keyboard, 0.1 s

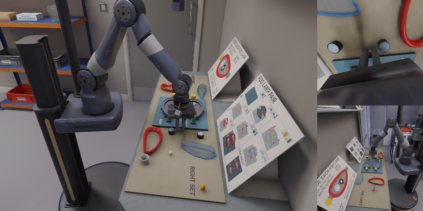R 94 601 779, 1 100 0, -100 1 -4, 13. Base. Camera 625, 0 52 85, 100 1 0

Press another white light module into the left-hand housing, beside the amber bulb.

> x7
